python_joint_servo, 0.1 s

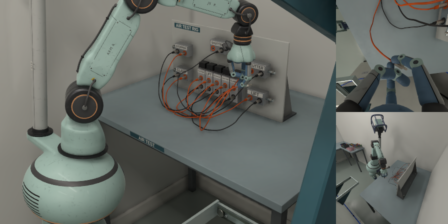R joints 30 20 82 5 72 10, 446 -248 224, -3 2 -100, 75 -66 -3, 14, tips 0 28 103, 9 1 142, -9 1 142. Torso joints 249. Base. Camera -644 -1115 778, 59 68 -43, 74 -67 -4
arm.servo_j([0.519, 0.346, 1.430, 0.084, 1.260, 0.178])
arm.gripper.move(0.014)
arm.move_thumb(0.000, 0.028, 0.103)
arm.move_index(0.009, 0.001, 0.142)
arm.move_middle(-0.009, 0.001, 0.142)
torso.move(0.249)
base.move(0.000, 0.000, 0.000)

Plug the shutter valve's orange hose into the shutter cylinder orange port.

arm.servo_j([0.438, 0.286, 1.459, 0.071, 1.264, 0.108])
arm.gripper.move(0.000)
arm.move_thumb(0.000, 0.028, 0.102)
arm.move_index(-0.003, 0.000, 0.136)
arm.move_middle(0.003, 0.000, 0.136)
